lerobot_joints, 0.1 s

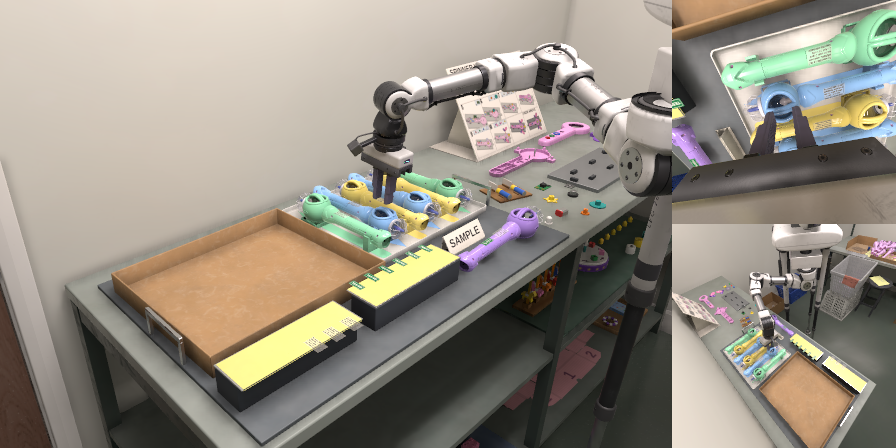R joints 82 104 -96 103 -82 80 -23, 685 -270 117, 5 -7 -100, 68 -73 9, 24. Torso joints 669. Base. Camera 780 923 663, 1 -89 -46, -100 -1 0
{"j1.pos": 81.7, "j2.pos": 104.1, "j3.pos": -95.5, "j4.pos": 102.8, "j5.pos": -82.3, "j6.pos": 80.1, "j7.pos": -23.0, "grip.pos": 22, "t1.pos": 668.9, "forward.pos": 0.0, "left.pos": 0.0, "turn_left.pos": 0.0}

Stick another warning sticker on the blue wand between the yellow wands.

{"j1.pos": 78.3, "j2.pos": 106.4, "j3.pos": -95.8, "j4.pos": 111.9, "j5.pos": -89.0, "j6.pos": 76.8, "j7.pos": -9.7, "grip.pos": 22, "t1.pos": 668.5, "forward.pos": 0.1, "left.pos": 0.1, "turn_left.pos": 0.0}
